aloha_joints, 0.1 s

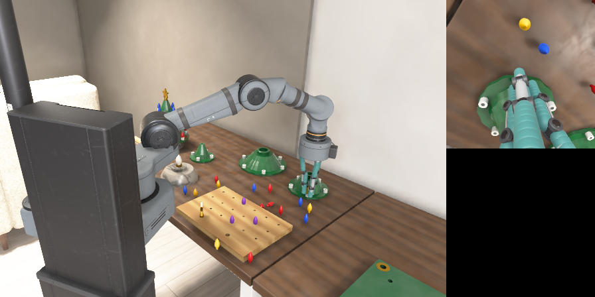R joints 2 54 62 53 -22 77 46, 497 -415 35, 0 0 -100, -83 55 0, 17. Torso joints 733. Base. Camera -592 -503 664, 85 32 -41, 36 -93 1
[0.032, 0.938, 1.076, 0.925, -0.380, 1.344, 0.805, 0.13, 0.733, 0.000, 0.000, 0.000]

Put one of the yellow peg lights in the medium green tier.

[0.032, 0.938, 1.076, 0.925, -0.380, 1.344, 0.805, 0.23, 0.733, 0.000, 0.000, 0.000]
